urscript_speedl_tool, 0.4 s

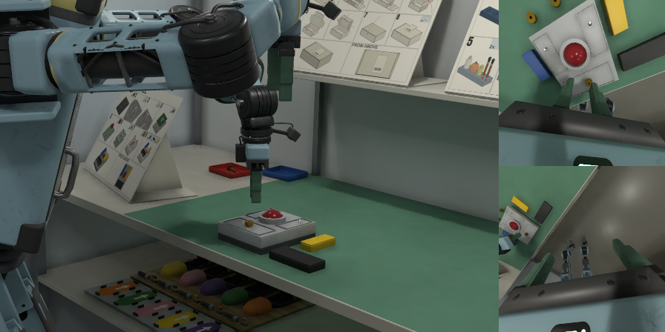R 54 189 1355, 0 100 0, 13 0 -99, 110. L 24 474 1702, 1 100 1, 6 1 -100, 30. Base. Camera 1362, 0 23 97, 100 -2 0

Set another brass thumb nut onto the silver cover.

speedl(in_tool([0.000, 0.000, 0.000, 0.00, 0.00, 0.00]), a=5) # right
rq_move(0) # right
speedl(in_tool([0.076, -0.103, -0.002, 0.00, 0.00, -2.17]), a=5) # left
rq_move(185) # left
set_base([0.000, 0.000, 0.000])
